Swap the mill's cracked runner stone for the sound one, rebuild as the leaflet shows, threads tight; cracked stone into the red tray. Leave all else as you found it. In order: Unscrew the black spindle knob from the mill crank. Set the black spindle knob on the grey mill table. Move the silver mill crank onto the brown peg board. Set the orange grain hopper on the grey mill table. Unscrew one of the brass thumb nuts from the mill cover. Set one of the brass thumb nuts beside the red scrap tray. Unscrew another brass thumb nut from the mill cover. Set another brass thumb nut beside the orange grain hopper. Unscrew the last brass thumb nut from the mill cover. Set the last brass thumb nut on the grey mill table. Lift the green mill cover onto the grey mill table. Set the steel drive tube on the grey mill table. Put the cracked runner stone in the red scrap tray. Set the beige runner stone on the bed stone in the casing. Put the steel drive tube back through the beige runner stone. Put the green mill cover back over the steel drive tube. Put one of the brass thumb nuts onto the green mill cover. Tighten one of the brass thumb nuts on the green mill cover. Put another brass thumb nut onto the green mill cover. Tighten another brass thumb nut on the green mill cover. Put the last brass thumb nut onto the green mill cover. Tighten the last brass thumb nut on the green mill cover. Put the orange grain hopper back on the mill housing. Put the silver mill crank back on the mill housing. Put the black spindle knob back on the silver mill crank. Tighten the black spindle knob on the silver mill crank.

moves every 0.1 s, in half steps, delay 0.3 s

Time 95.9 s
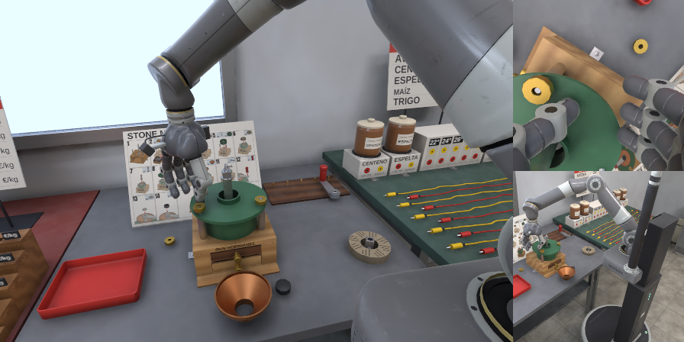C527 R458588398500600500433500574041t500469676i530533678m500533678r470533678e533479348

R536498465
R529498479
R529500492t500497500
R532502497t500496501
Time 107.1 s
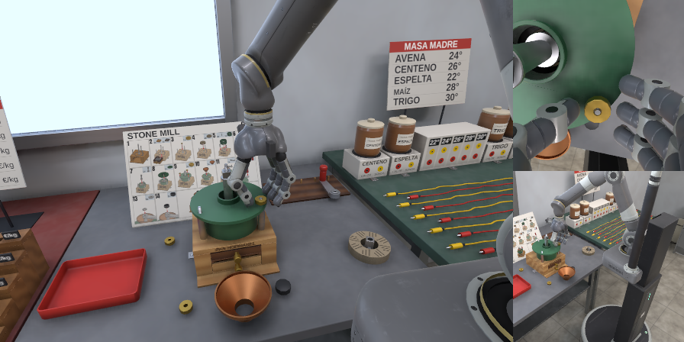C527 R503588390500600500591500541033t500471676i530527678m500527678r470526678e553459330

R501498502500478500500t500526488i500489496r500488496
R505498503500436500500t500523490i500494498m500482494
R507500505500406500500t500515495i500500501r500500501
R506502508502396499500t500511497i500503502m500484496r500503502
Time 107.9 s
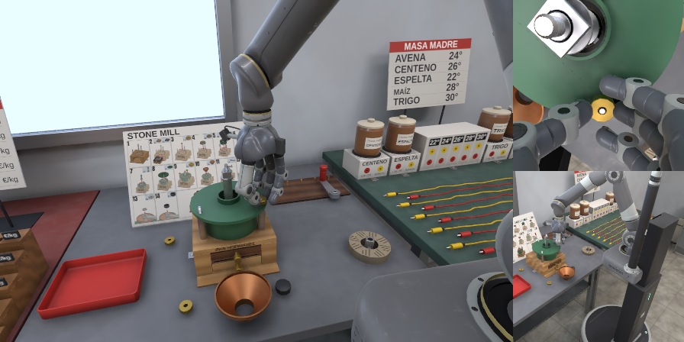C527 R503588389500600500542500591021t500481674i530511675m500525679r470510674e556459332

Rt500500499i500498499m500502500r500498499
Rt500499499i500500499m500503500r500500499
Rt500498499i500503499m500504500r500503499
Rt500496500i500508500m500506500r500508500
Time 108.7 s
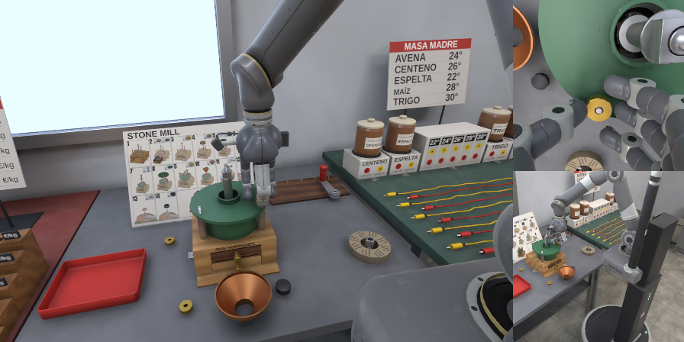C527 R503588390500600500490500600029t500476674i530515675m500528679r470514674e558459334

Ri500504501
Rr500502501
hold
Rt500501500
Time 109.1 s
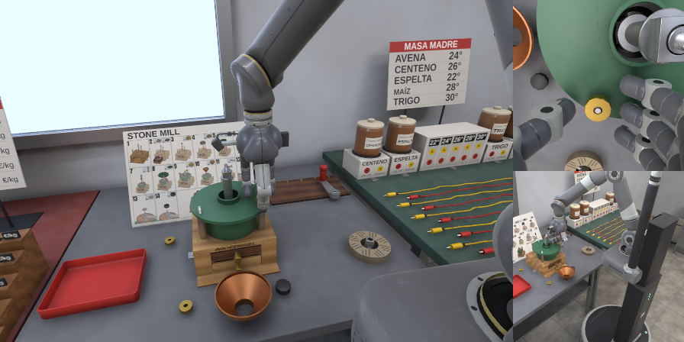C527 R504588390500600500490500600046t500464676i530531677m500533678r470531678e558459334

hold
R501500504501514502500
R505498519500554500500
R514498527500578500500
R524500519500552500500
R531498513
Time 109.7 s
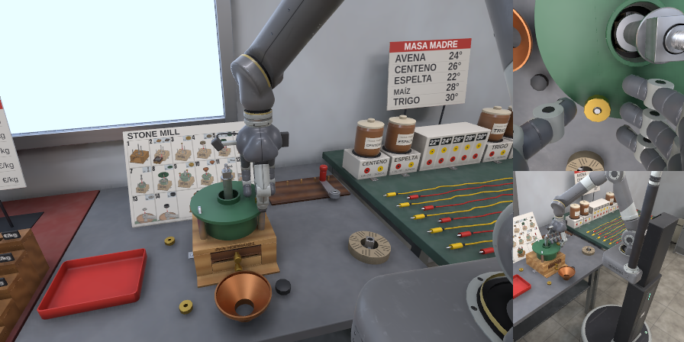C527 R504588391500600500500500600045t500465676i530532678m500533678r470532678e557459334

R531500519t500506499
R526500525t500507499
R519500533t500509498
R514500540t500510498
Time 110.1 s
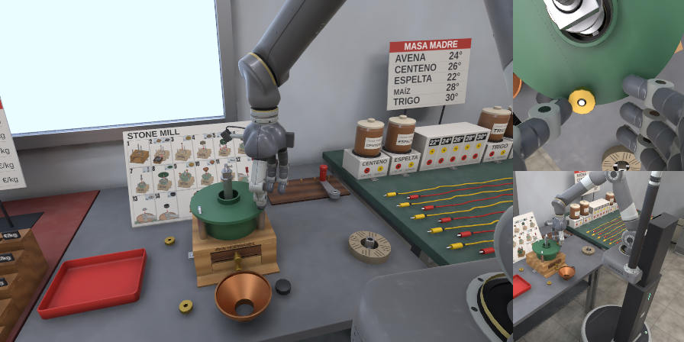C527 R509588394500600499531501595050t500460677i530532678m500533678r470532678e558459333

R511500548t500510498
R498500548t500505499
R462500542t500499501
R431500520t500497501
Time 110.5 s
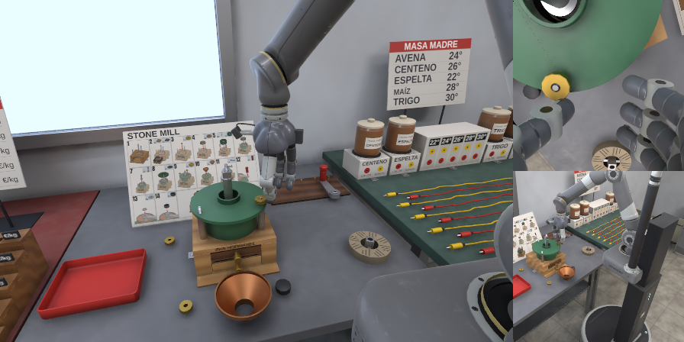C527 R513588400500600500531500595045t500465676i530532678m500533678r470532678e559460336

R441500481t500496501
R468500454
R490498454
R499498467
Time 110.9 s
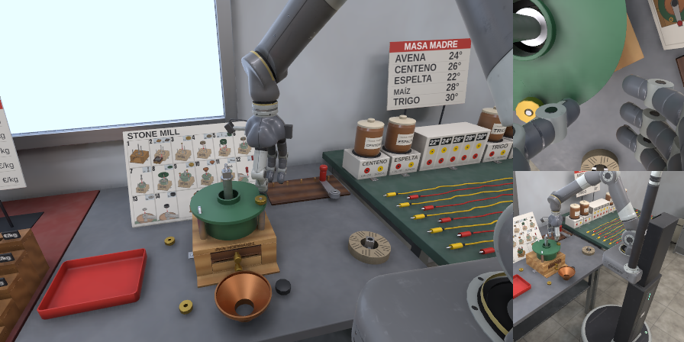C527 R505588408500600499531501595042t500468675i530532678m500533678r470532678e555465342

R506502469
R516500469t500496501
R527500473
R537502482t500497501
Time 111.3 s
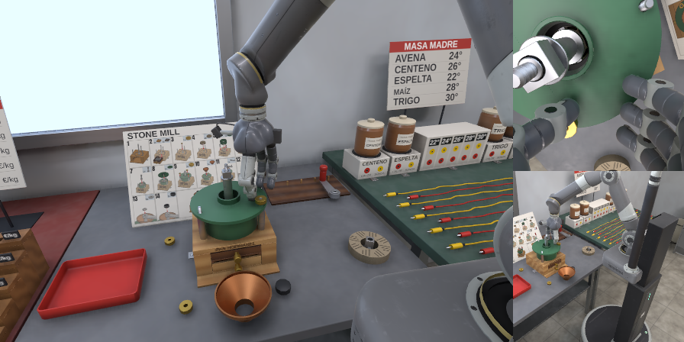C527 R500588400500600500531500595042t500468675i530532678m500533678r470532678e554462337

R540504496
R538502505t500503499
R533502515t500506499e518498506
R527500524t500508498e514502511
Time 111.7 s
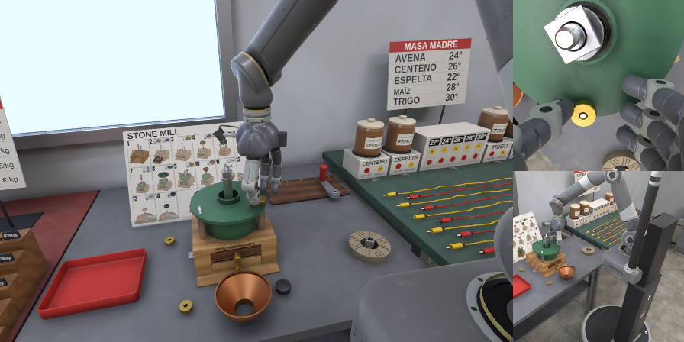C527 R505587394500600500531500595050t500460677i530532678m500533678r470532678e557459333

R524500532t500510498
R516500539t500511498
R511500548t500511498
R498500551
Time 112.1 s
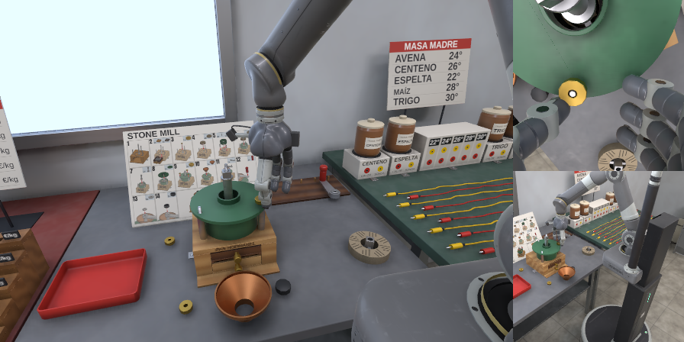C527 R511588397500600500531500595051t500459677i530532678m500533678r470532678e559459335

R462500542t500500501
R434500520t500497501
R441500481t500496501
R468498454
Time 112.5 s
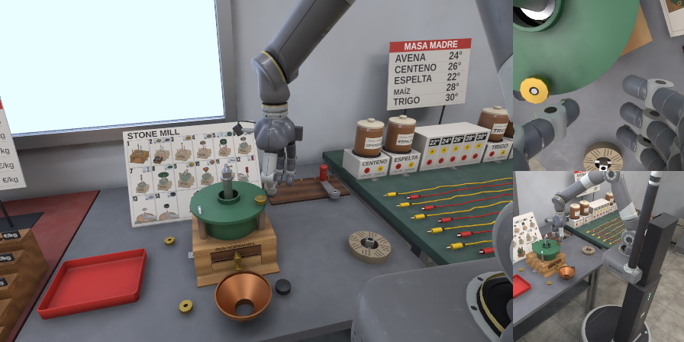C527 R512588407500600500531500595040t500469675i530532678m500533678r470532678e557463341

R490498454
R499500467
R507502471t500497501
R516502469t500495501
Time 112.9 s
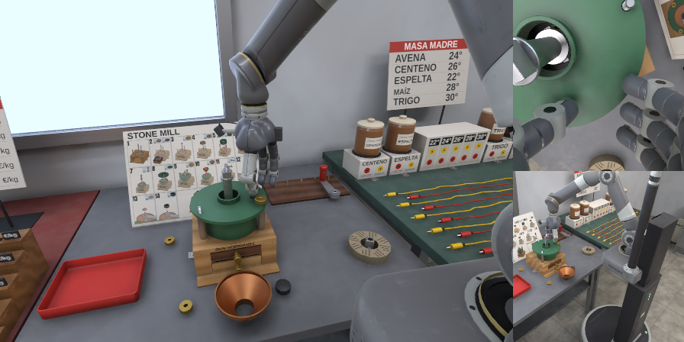C527 R501587402500600500531500595042t500467675i530532678m500533678r470532678e554463339

R527502473
R539502481t500496501
R542502494
R538502505t500503500
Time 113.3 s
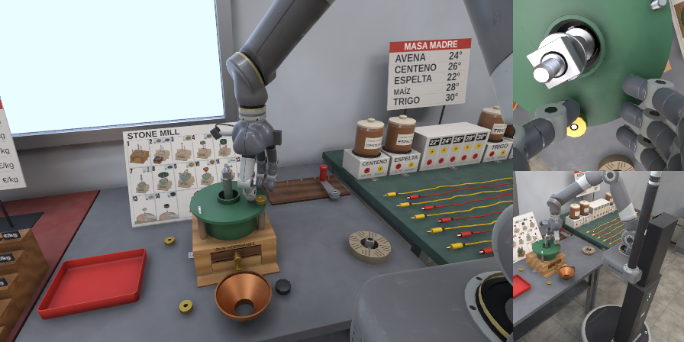C527 R501587396500600500531500595045t500465676i530532678m500533678r470532678e555461335

R534502516t500506499
R527500524t500507499
R521500532t500509498
R516498539t500510498
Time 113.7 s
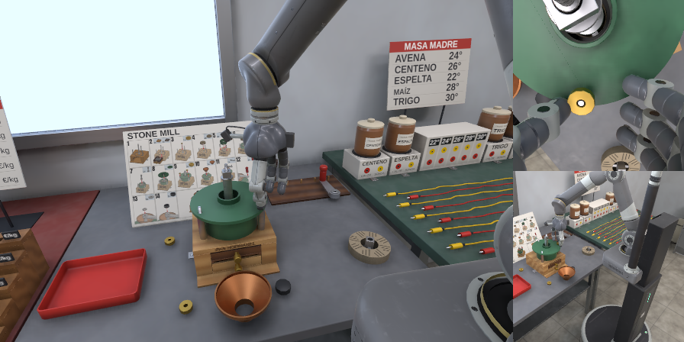C527 R508588394500600500531500595051t500459677i530532678m500533678r470532678e558459333

R512498550t500510498
R498500551t500508498
R460500543t500501500
R434500520t500498501
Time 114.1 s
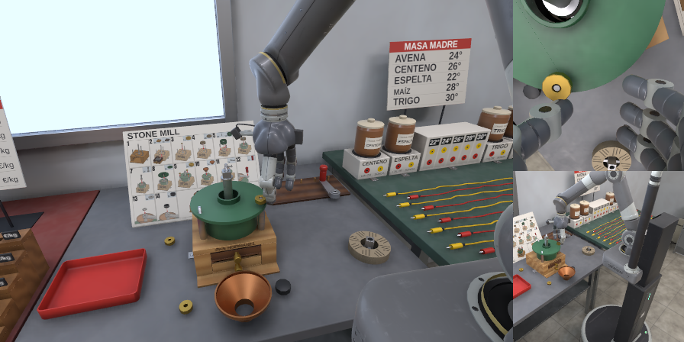C527 R513588400500600500530500595047t500463676i530532678m500533678r470532678e559460335

R444502482t500496501
R468500454
R490498454
R499498467
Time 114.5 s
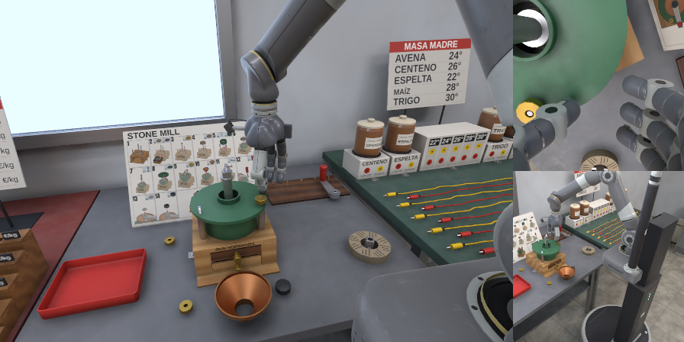C527 R503588408500600499531501595042t500468675i530532678m500533678r470532678e554465342

R509502470
R516502472t500497501
R527502473t500496501
R533502481
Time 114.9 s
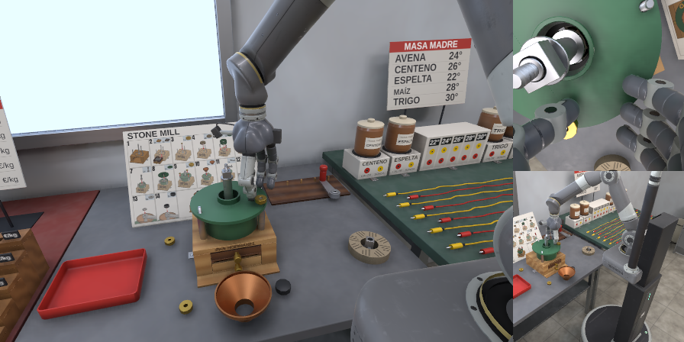C527 R500587399500600500531500595042t500468675i530532678m500533678r470532678e554462337

R523500494
R510500502t500503499
Rt500505499
R505500503500500500500t500506499
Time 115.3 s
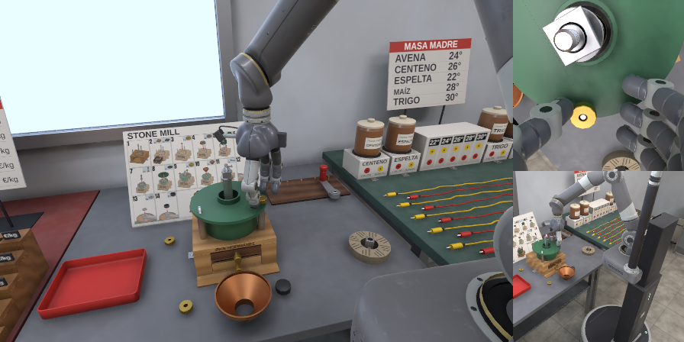C527 R504588394500600500531500595049t500460677i530532678m500533678r470532678e556460334

R510500502t500507499
R523500502t500508499
R532500507t500509498
R535500518t500510498
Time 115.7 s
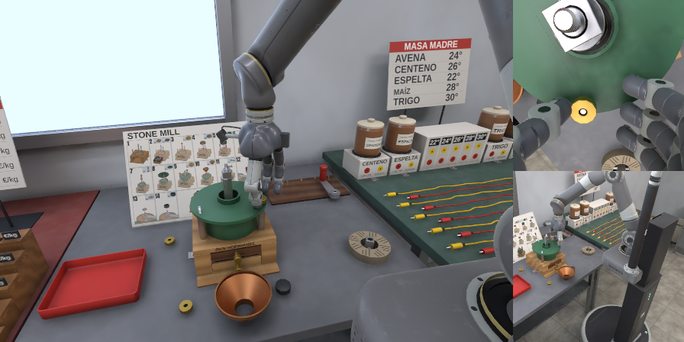C527 R504588394500600500531500595050t500460677i530532678m500533678r470532678e556460334

R528500528t500511498
R521500535t500512498
R514498540t500513498
R511498548t500510498
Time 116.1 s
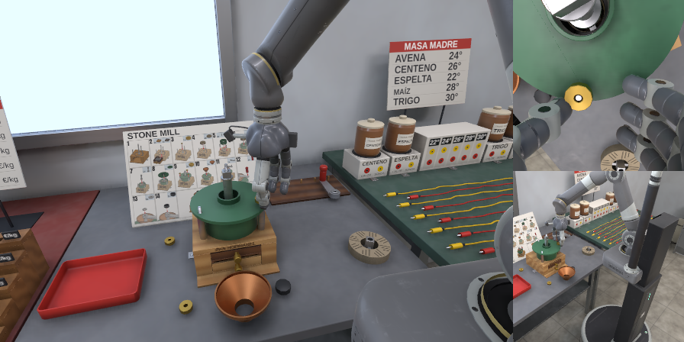C527 R510588395500600500531500595049t500460676i530532678m500533678r470532678e558459334

R500500547t500503499
R462500542t500496501
R432502522t500493501
R442502483
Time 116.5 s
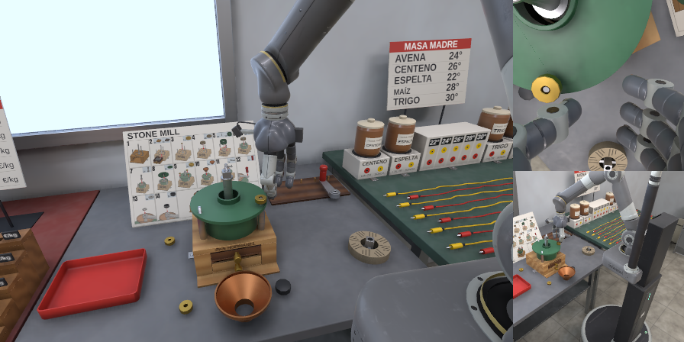C527 R513588404500600500531500595038t500472675i530532678m500533678r470532678e558462339

R468498454
R490496454
R499500467
R507502471t500497501
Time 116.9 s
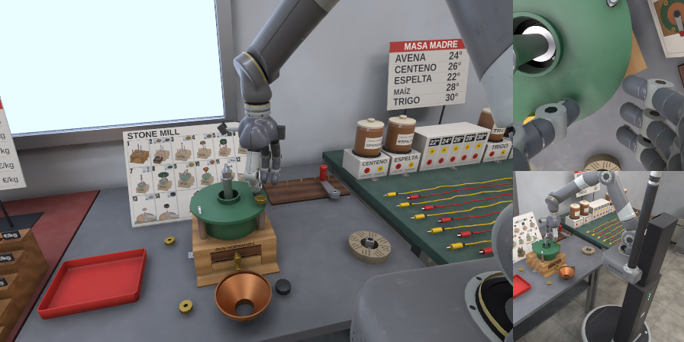C527 R502588406500600499531501595042t500467675i530532678m500533678r470532678e553465341

R516502472
R528502474t500496501
R537502482t500498501
R540500496
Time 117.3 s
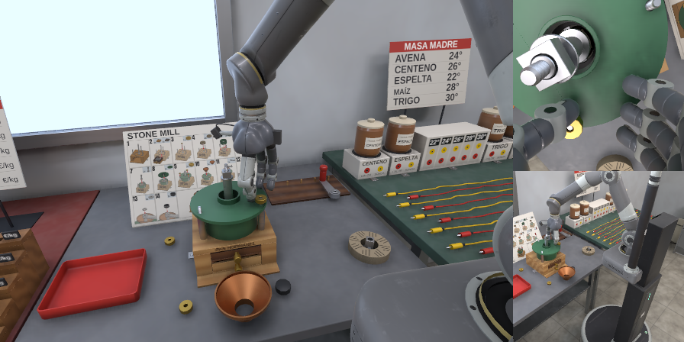C527 R500587398499600500531500595043t500467675i530532678m500533678r470532678e554461336

R538500505t500504500
R534500516t500506499
R529500526t500508499
R522500534t500510498
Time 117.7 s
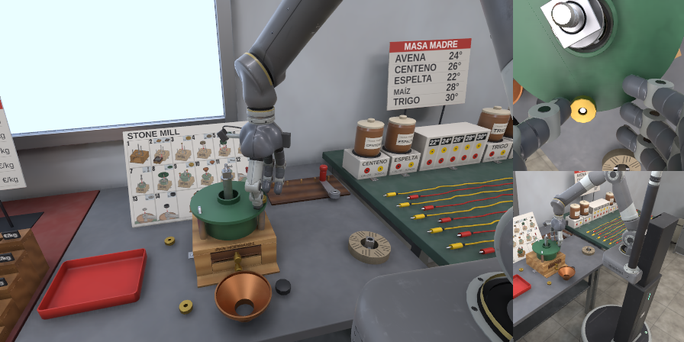C527 R507588394500600500532500595051t500459677i530532678m500533678r470532678e557459333

R517500540t500512498
R512500550t500512497e507514528
R498500548t500508498
R462498542t500499500
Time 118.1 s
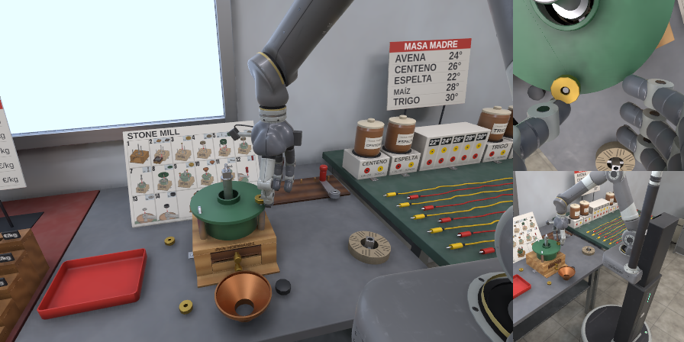C527 R512588399500600500531500595049t500461677i530532678m500533678r470532678e559460335

R432500522t500496501
R441502481
R468500454
R490496454
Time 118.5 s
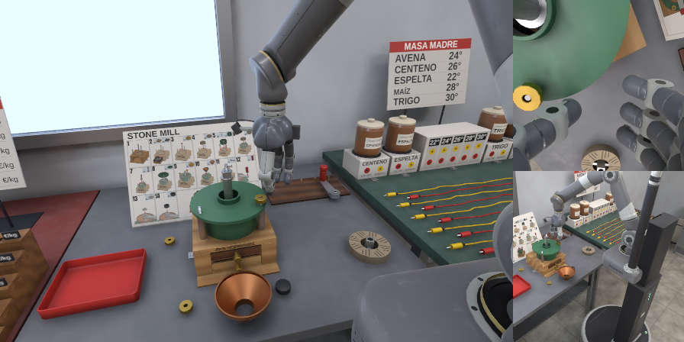C527 R510587407500600500531500595040t500470675i530532678m500533678r470532678e557463341

R499498467
R507502471t500497501
R516502472t500496501
R527502473
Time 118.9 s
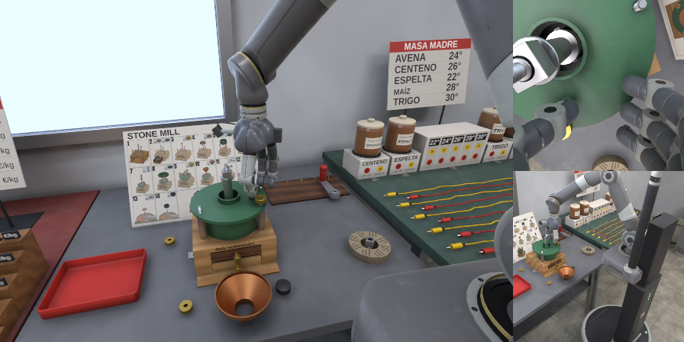C527 R500587401500600500531500595042t500468675i530532678m500533678r470532678e554462338

R536502481t500498500
R542500494
R538500505t500504499
R534500516t500506499
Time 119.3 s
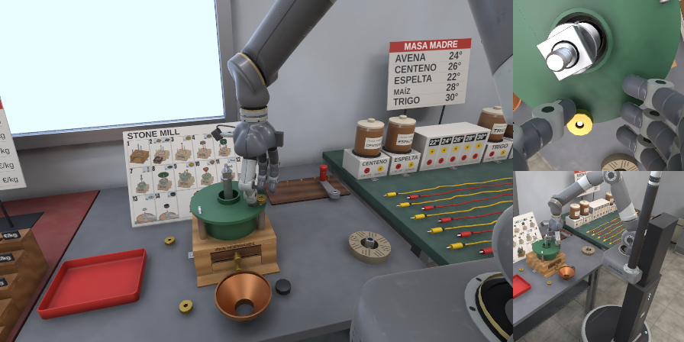C527 R502588395500600500532500595047t500463677i530532678m500533678r470532678e555461335

R529500526t500508499
R522500534t500510498
R516498539t500511498
R511498548t500511498
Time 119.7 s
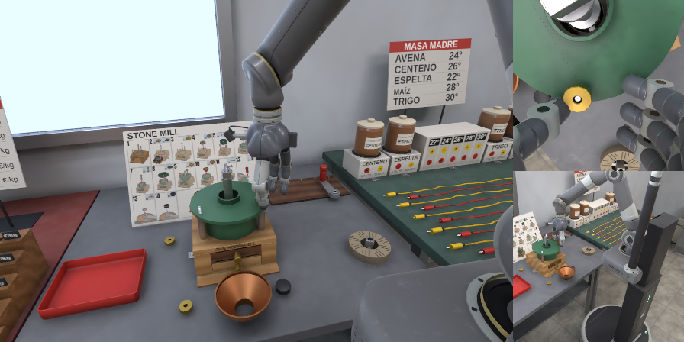C527 R510588395500600500531500595051t500458677i530532678m500533678r470532678e559459334

R499500550
R462500542t500500501
R432500522t500497501
R442502483t500496501
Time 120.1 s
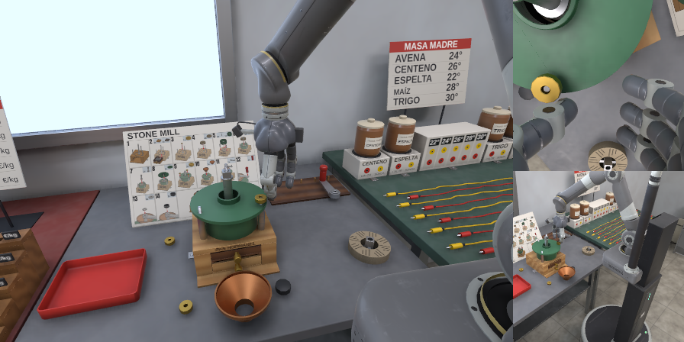C527 R513588404500600500531500595041t500468675i530532678m500533678r470532678e558462339

R468500454
R490498454t500498500
R499498467
R507502471
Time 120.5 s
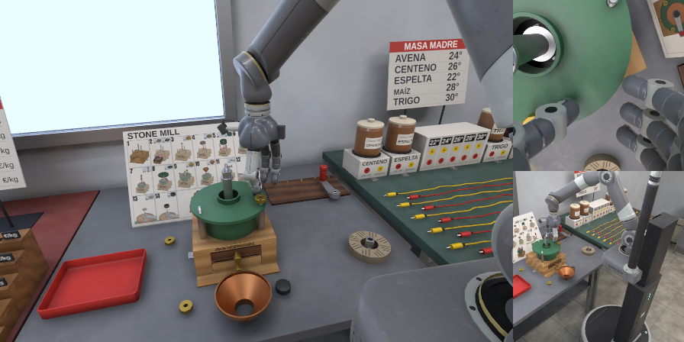C527 R502588405500600499531500595043t500467676i530532678m500533678r470532678e553464340

R516500472t500496501
R528500474
R537502482t500498500
R539502494
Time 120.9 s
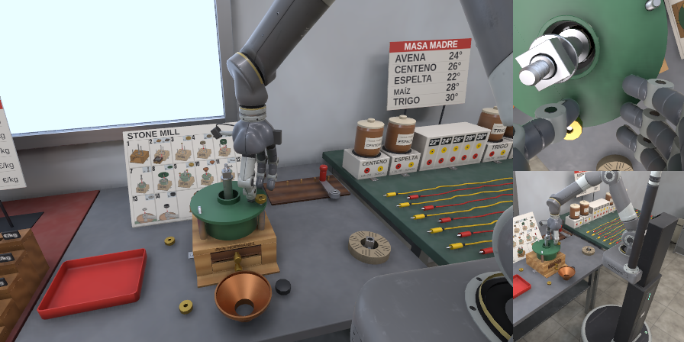C527 R500588398499600500532500595043t500467675i530532678m500533678r470532678e554461336

R538500505t500504499
R534500516t500507499
R528500516t500508499
R522500498t500510499
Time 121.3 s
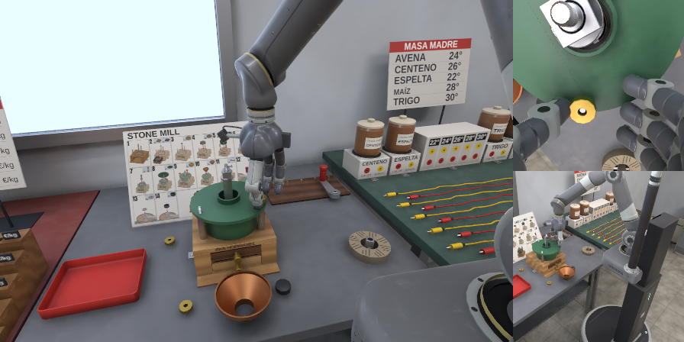C527 R507588394500600500532500595051t500459677i530532678m500533678r470532678e557459333

R511498478502510499500t500511498
R490498469502540499500t500507499
R470500473503566497500t500501500
R457498489505576496500t500497500
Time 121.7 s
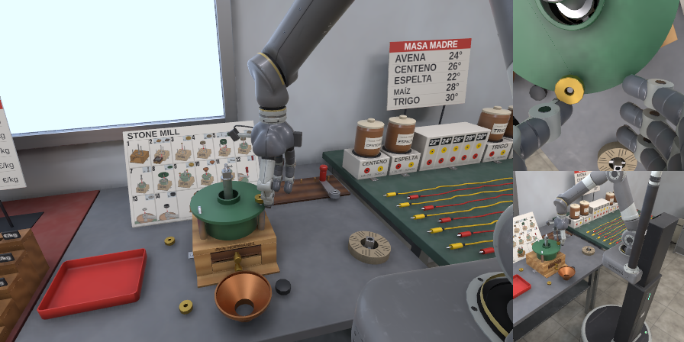C527 R511588395500600500531500595047t500463676i530532678m500533678r470532678e559458332

R459496500503568497500
R477496503502538499500
Rt500499500
R503500500
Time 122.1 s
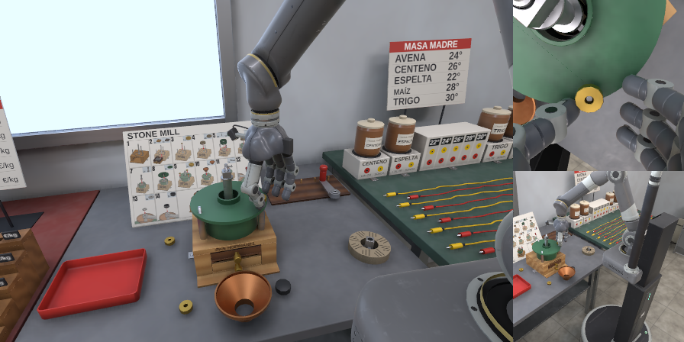C527 R505587390502600502572497569043t500467675i530532678m500533678r470532678e553458328

hold
hold
Rt500501500i500498500m500499500r500498500
Rt500509500i500490500m500490500r500490500
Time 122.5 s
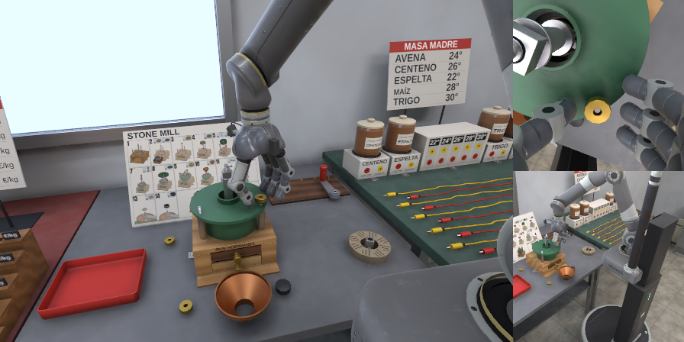C527 R503587390503600502579496561044t500465675i530532678m500533678r470532678e553458329

Rt500511500i500488500m500488500r500488500
Rt500511500i500489500m500488500r500489500
Rt500504500i500494500m500495500r500494500
Rt500499500i500499500m500501500r500499500
Rt500502499i500500499m500499499r500500499
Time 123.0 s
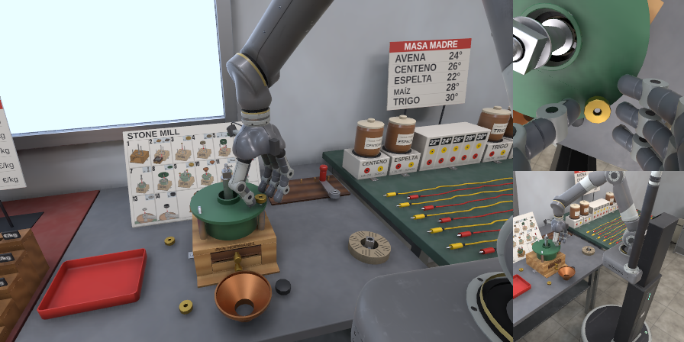C527 R503587390503600502579496561032t500471675i530525678m500526678r470525678e553458329

Rt500505498i500499499m500497499r500499499
Rt500507498i500497499r500497499
hold
Rt500506498m500496499
Ri500498500m500495499r500498500
Rt500506499
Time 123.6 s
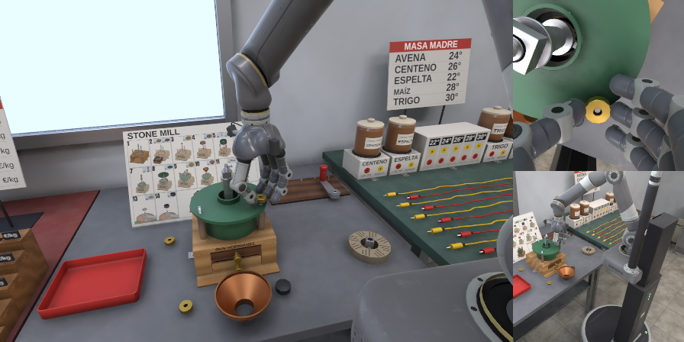C527 R503587390503600502579496562023t500475675i530519677m500522678r470518677e553458329

hold
R501500502500470500500
R501500502500426500500t500507498i500499500m500494499r500499500
R503500500500402500500
R503500500500398500500t500507498
R501500502500400500500
